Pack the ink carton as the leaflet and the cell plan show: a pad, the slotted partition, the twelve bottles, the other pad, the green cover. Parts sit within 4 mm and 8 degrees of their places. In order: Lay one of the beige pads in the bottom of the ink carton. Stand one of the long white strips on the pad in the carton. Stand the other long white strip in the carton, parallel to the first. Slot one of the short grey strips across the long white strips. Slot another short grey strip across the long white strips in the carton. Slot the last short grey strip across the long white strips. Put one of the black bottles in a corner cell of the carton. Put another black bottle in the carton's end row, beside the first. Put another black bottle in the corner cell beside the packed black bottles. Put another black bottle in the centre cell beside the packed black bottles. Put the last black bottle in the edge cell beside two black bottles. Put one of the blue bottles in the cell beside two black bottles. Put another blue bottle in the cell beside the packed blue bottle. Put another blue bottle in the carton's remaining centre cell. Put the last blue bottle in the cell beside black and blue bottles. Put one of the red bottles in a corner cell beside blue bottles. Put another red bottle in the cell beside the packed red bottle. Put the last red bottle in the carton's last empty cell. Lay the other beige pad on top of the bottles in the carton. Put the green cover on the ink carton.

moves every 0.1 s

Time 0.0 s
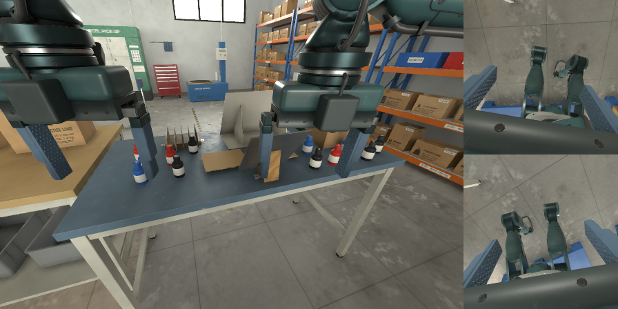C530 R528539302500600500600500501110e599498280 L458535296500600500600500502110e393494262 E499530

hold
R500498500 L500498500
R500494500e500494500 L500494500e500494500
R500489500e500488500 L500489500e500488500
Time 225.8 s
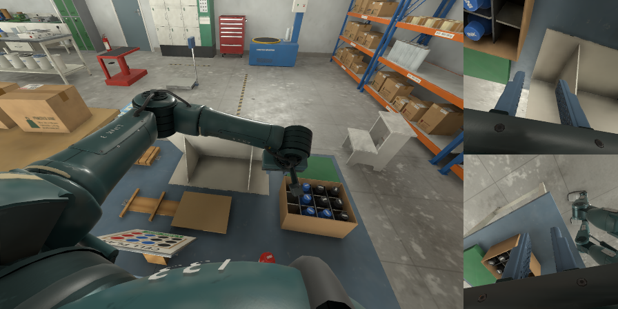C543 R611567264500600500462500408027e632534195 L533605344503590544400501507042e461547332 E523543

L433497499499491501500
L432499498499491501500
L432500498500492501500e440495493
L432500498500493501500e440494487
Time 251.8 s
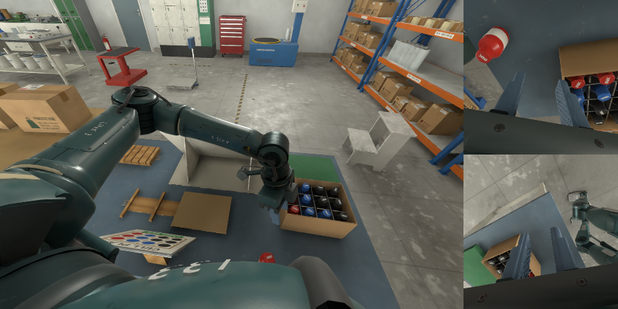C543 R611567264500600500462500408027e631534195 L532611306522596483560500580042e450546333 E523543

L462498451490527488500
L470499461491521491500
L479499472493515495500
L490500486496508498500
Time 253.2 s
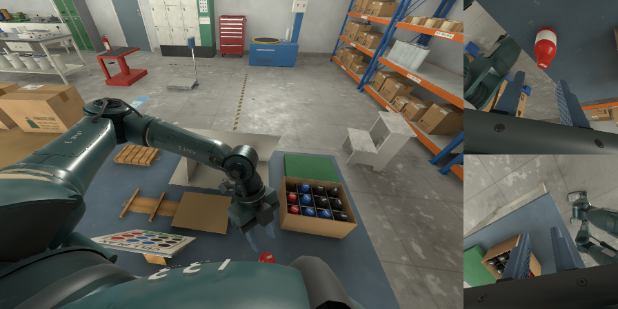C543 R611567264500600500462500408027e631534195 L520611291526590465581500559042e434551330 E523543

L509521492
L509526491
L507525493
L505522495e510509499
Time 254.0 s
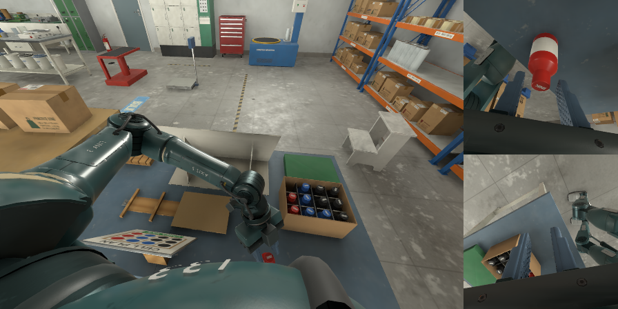C543 R611567264500600500462500408027e631534195 L524626287526590465581500559042e442559330 E523543

L500500500500500500475
hold
hold
hold
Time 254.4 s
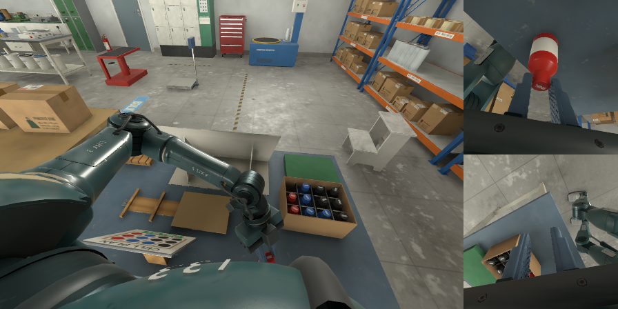C543 R611567264500600500462500408027e631534195 L524626287526590465581500559023e441559330 E523543

hold
hold
L500499500500500500494
hold
hold
L500500500
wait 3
L500487501
L501475502500499500500
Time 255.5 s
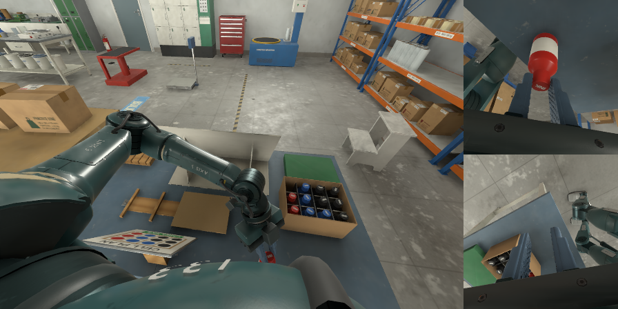C543 R611567264500600500462500408027e631534195 L525623287526590465581500559022e441558330 E523543

L502472504500496500500
L504474507500491500500
L509471515500483501500
L514466523499474501500
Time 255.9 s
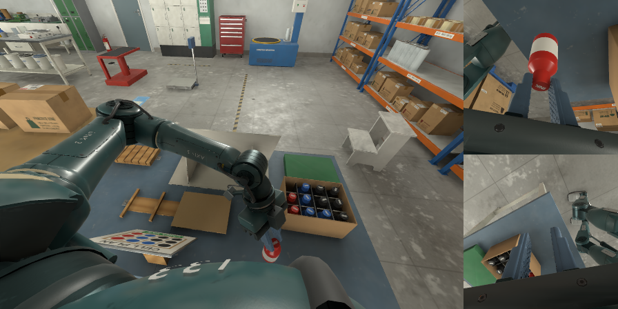C543 R611567264500600500462500408027e631534195 L527612290530590469571500570022e440552331 E523543

L518464529499468500500
L519465533500466500500
L517472531500471500500e504481502
L515480526500476500500
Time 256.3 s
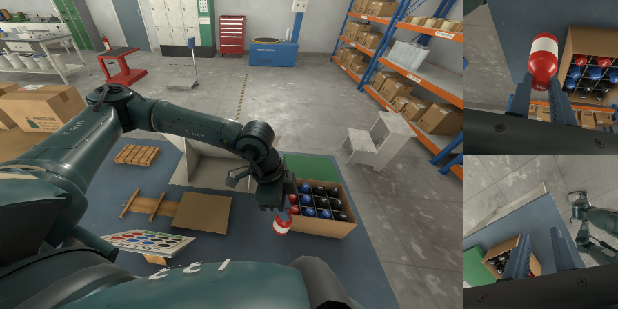C543 R611567264500600500462500408027e631534195 L535597305542590487529500596022e440545332 E523543

L512487522500476500500
L510490520500473500500
L511492522500469500500
L512492524500466500500
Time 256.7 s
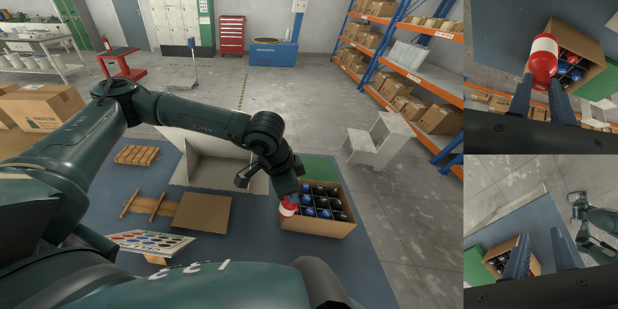C543 R611567264500600500462500408027e631534195 L540593314543590506487500599022e443541333 E523543

L513494526500465500500
L513497528500464500500e523494501
L512499528499464500500e525495500
L511500526499464500500e527497499
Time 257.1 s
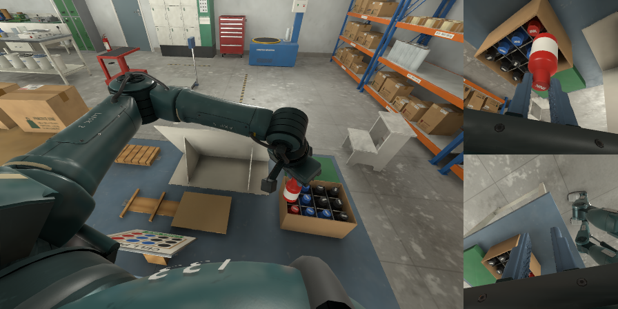C543 R611567264500600500462500408027e631534195 L545592326534590527438500579022e453539333 E523543

L510501523500464500500e528499498
L508502521500465500500e529501497
L505503517500468500500e526500496
L504503514500473500500
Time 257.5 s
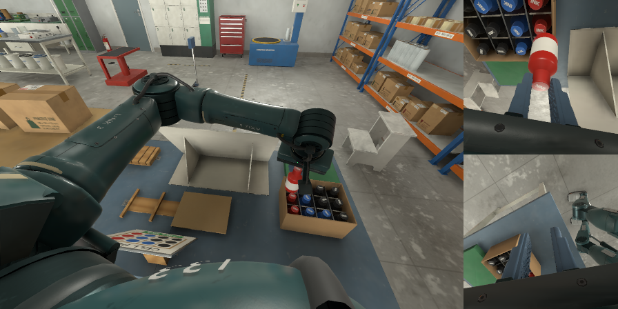C543 R611567264500600500462500408027e631534195 L547592334519590539410500544022e464539331 E523543

L507505517500480500500
L511508521500485500500
L511512521500487500500
L508513517500488500500
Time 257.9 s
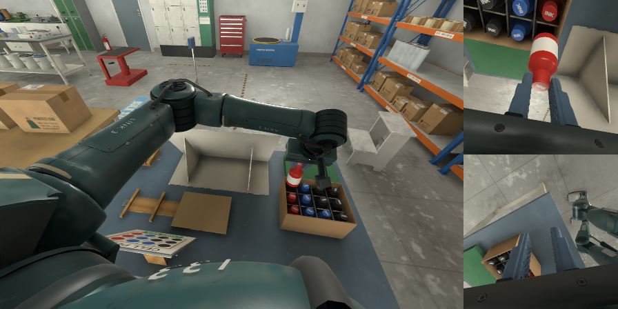C543 R611567264500600500462500408027e631534195 L552597343508590543402500517022e473541329 E523543

L504508510500492500500
L502502503
hold
hold
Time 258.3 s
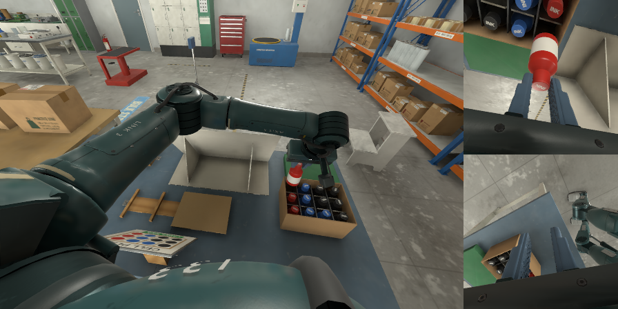C543 R611567264500600500462500408027e631534195 L553598344506590543401500513022e475543329 E523543

L501505500500502500508
L502512501499503500500
L501519502
L500525501
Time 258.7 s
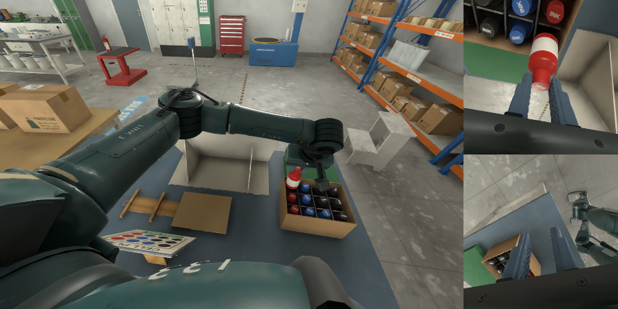C543 R611567264500600500462500408027e631534195 L553603345507590542401500515023e475545328 E523543

L501532500
L502536499
L502535499
L500531500
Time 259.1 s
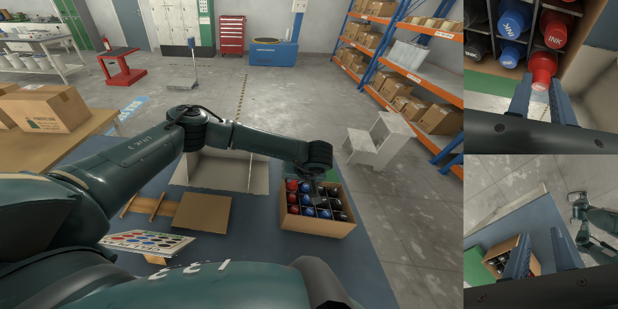C543 R611567264500600500462500408027e631534195 L554619345507590543401500515023e477553327 E523543

L499522500
L499514499
L499508500
L499507499
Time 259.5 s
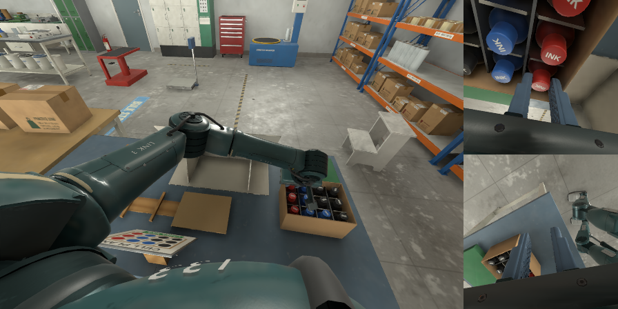C543 R611567264500600500462500408027e631534195 L553624345507590543401500516023e477556326 E523543

hold
hold
hold
L499504501499500501510
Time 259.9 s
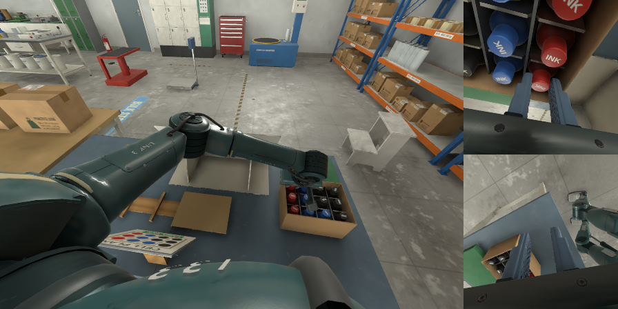C543 R611567264500600500462500408027e632534195 L554624345507590543401500516023e477557326 E523543

L500502501499500501504
L501499501
hold
hold
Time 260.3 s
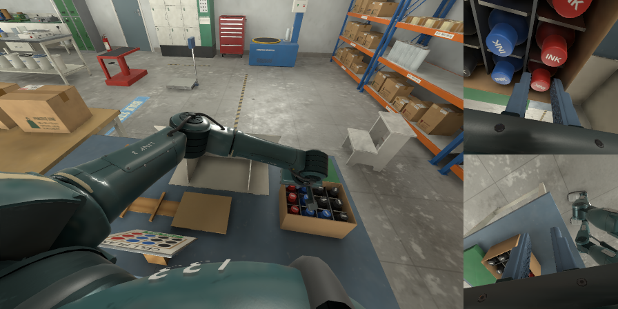C543 R611567264500600500462500408027e631534195 L554624345507590543401500516027e477557326 E523543

hold
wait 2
L500490500
L499479500
L497471500
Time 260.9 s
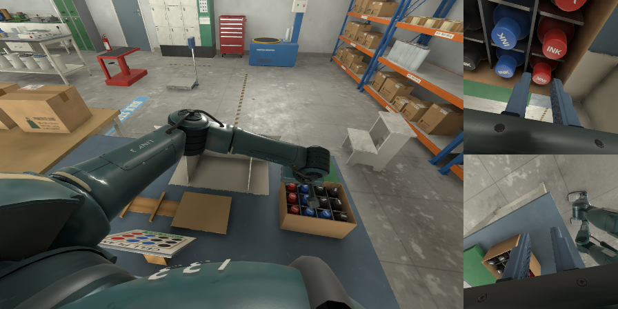C543 R611567264500600500462500408027e631534195 L553620345507590543401500516027e477554327 E523543

L495470499500501500518
L491477498499507502500
L488485497499515504500
L478487495499523506500
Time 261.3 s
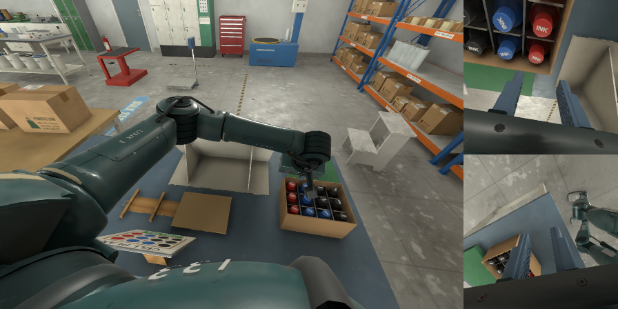C543 R611567264500600500462500408027e631534195 L550610344509591541404497526045e471549329 E523543

L468486492499530507500e461483510
Re500502500 L461485491499534508500e452480508
Re500503501 L459486490500536509500e452482505
L460488490502534508500e454486503
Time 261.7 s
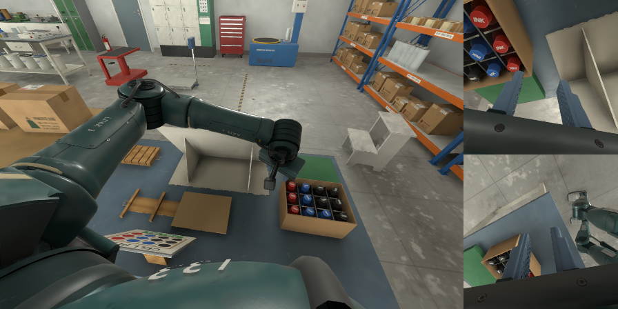C543 R611568264500600500462500408027e632534195 L537604341515593535423489563045e453541333 E523543

Re500499499 L463490490502532508500e457486499
L467493492503529507500
L472494493504527506500
L470496493505530506500
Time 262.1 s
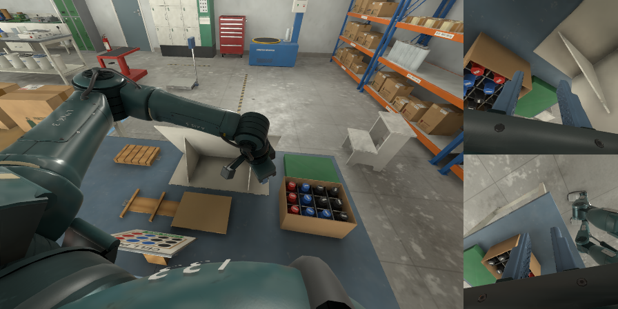C543 R611567264500600500462500408027e631534195 L522600337520593530460480590045e436537332 E523543

L467496492506534506500
L463497492507535506500
L462499491508536505500
L463502491509536504500e452499476
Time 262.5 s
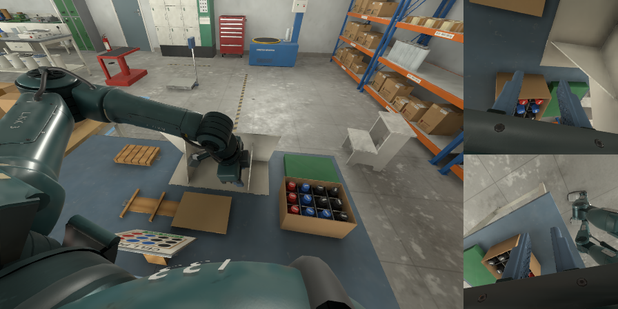C543 R611567264500600500462500408027e631534195 L507599333526593527509470595045e417535325 E523543

L465506491509536503500e451500472
L469508492508534501500
L471510493507531500500
L469514492507530500500
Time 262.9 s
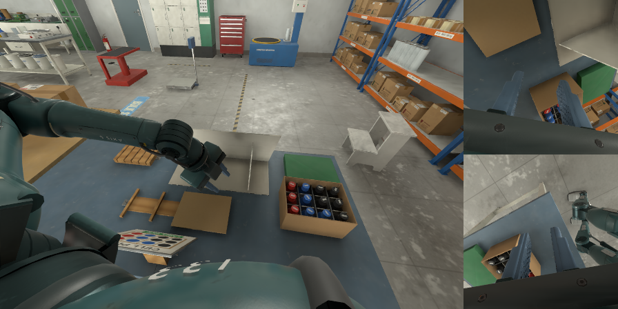C543 R611567264500600500462500408027e631534195 L491602329538590521559459570045e397537312 E523543

L466517491508530499500
L466519491508529497500
L467520491507529497500
L468522491506529497500
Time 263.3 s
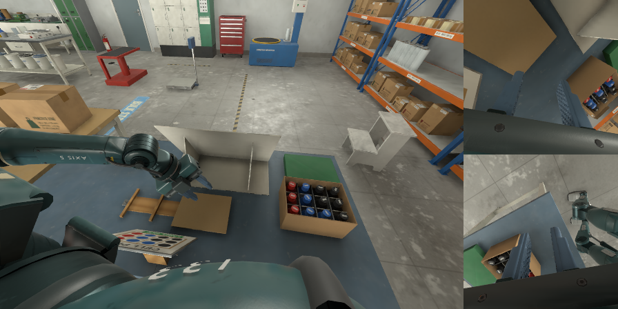C543 R611567264500600500462500408027e632534195 L477610325548587512580451535045e383541294 E523543

L468523491505529497500
L469524491505528496500
L474521492504524496500
L479517493503520496500
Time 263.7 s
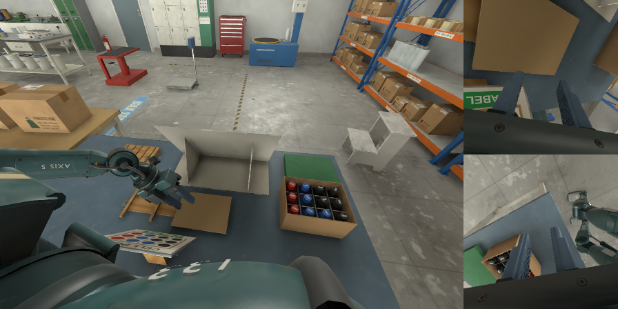C543 R611567264500600500462500408027e632534195 L465620321556583497583444499045e378542284 E523543

L488510496502512498500
L495504499
hold
L500500500500501500500
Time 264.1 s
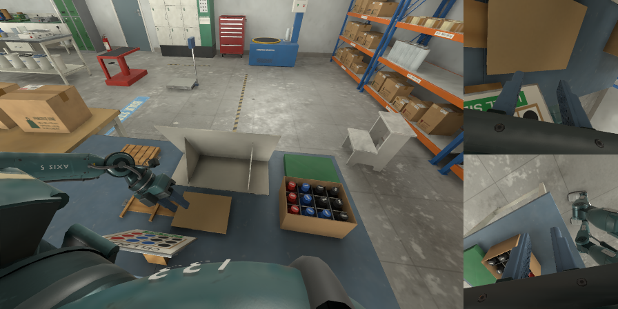C543 R611567264500600500462500408027e631534195 L461622320557582492581443489045e378542283 E523543

hold
hold
L491513501
L482527502
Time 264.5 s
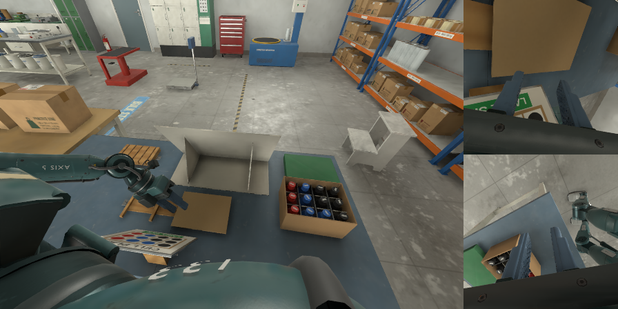C543 R611567264500600500462500408027e631534195 L459626320557582492581443489045e378542284 E523543

L478534503
L479533503
L488524501
L497514500500499501500
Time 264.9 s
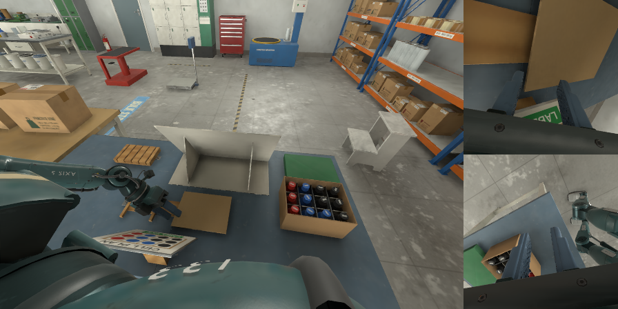C543 R611567264500600500462500408027e632534195 L452638321557582492581442488045e379543287 E523543

L502509499
L503507499
L503505500
L504504500
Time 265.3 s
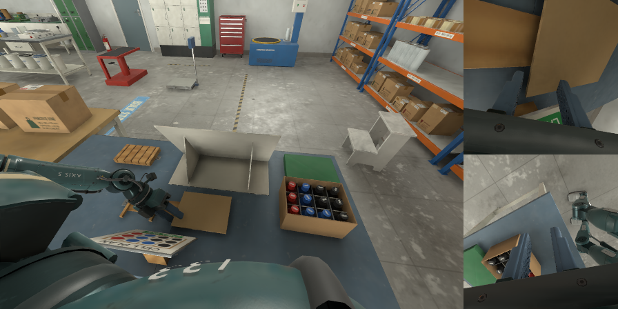C543 R611567264500600500462500408027e631534195 L453640321556582492582443489045e381543290 E523543

L505503499
L506502499
L508501499
L507497499
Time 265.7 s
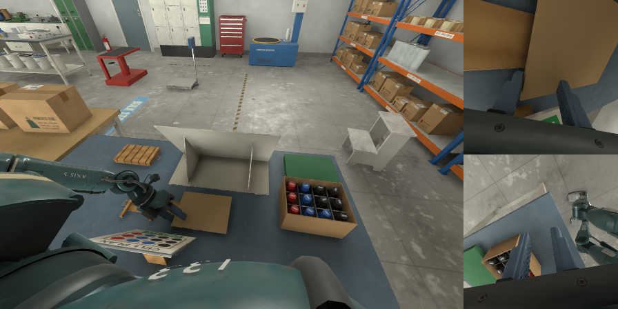C543 R611567264500600500462500408027e631534195 L456641320556582492582443489045e382544292 E523543

L505493500
L503488500
L503483499
L504479500
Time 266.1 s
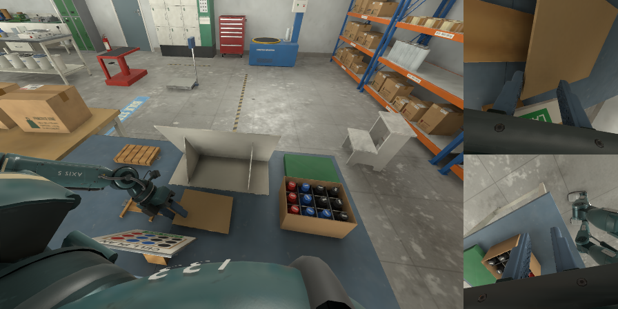C543 R611567264500600500462500408027e631534195 L458635320556582492582443489045e381543290 E523543

L507477499
L509475498
L511473499
L514472498
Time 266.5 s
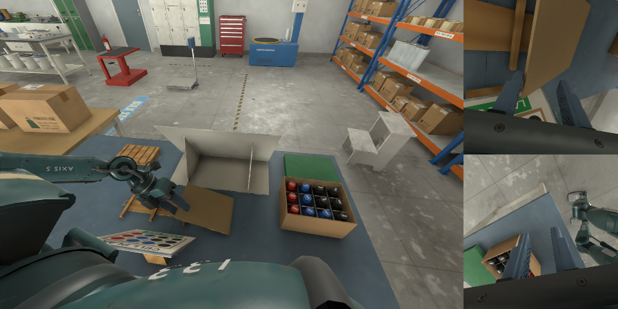C543 R611567264500600500462500408027e631534195 L462624319556582492582443489045e379542285 E523543

L516472498500500501500
L519473497501500503500
L522475497501501504500
L523477497501501505500
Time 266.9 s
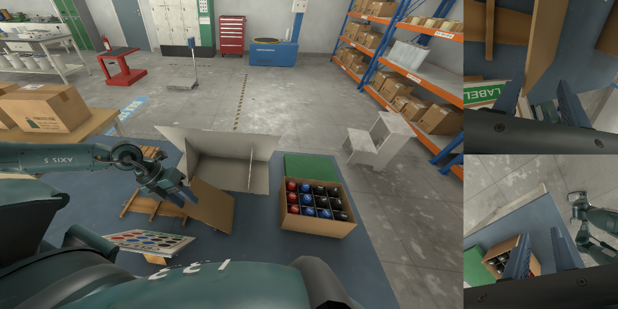C543 R611567264500600500462500408027e631534195 L470613318552585493584447488045e379541287 E523543

L523480496500500506497
L522485497500500506500
Re501500500 L520489497501500505495e513503522
L514495498501500503500
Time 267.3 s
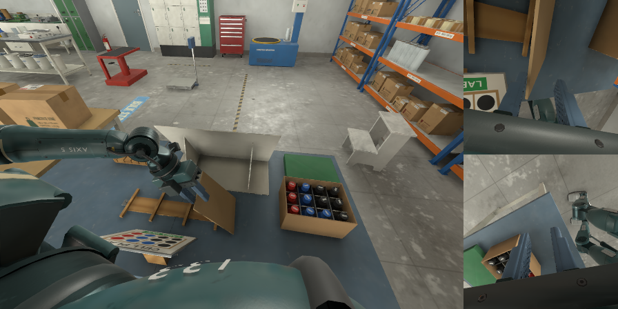C543 R611567264500600500462500408027e631534195 L479607317545589494588455488037e384541296 E523543

L507502498500500502495
L503504500
L502505499500500501495
L501504499500500500500
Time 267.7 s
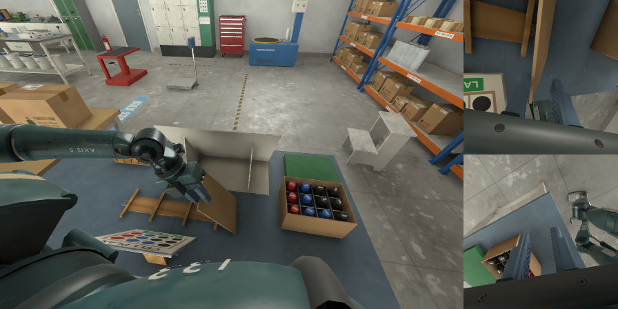C543 R611567264500600500462500408027e631534195 L480608317543590494589457488027e386542299 E523543

hold
hold
L500500500500500500495
hold
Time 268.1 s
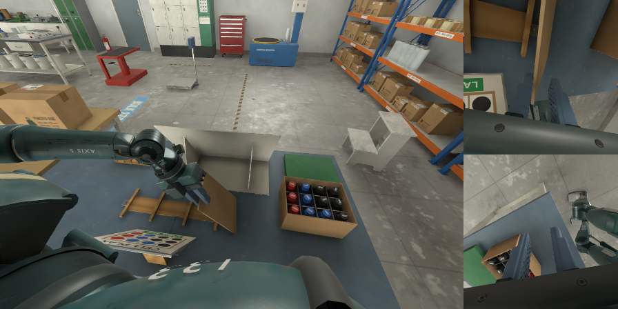C543 R611567264500600500462500408027e631534195 L480609317543590494589456488022e386542299 E523543

L501500500500500500495
hold
L500500501500500500495
hold
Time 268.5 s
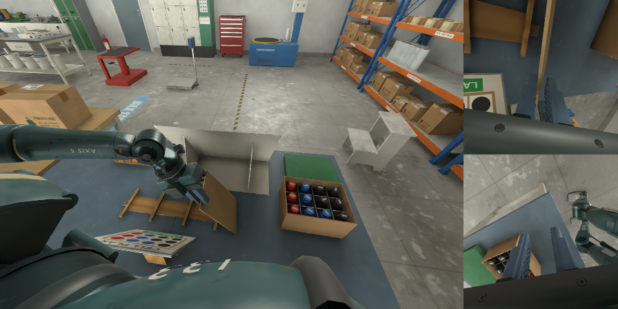C543 R611567264500600500462500408027e631534195 L481609317543590494589456488012e387542300 E523543

L500500500500500500496
hold
L500500500500500500497
hold
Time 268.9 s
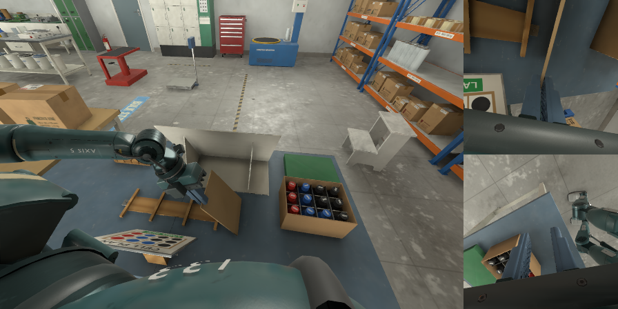C543 R611567264500600500462500408027e631534195 L481608317543590494589456488004e387542300 E523543

hold
hold
hold
L500489500500500501504
L503476500
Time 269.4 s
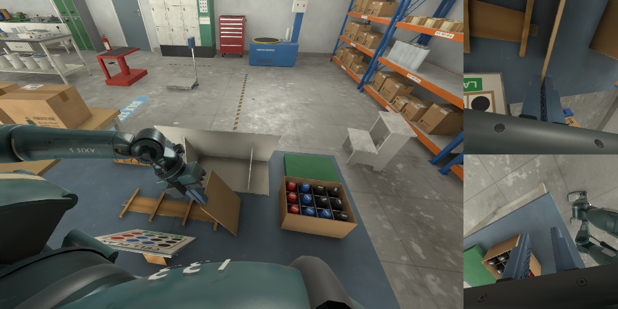C543 R611567264500600500462500408027e631534195 L481607317544590494589456488003e386542299 E523543

L512468500
L523464500500500499500
L534462500500500498500
L542461499499501498500
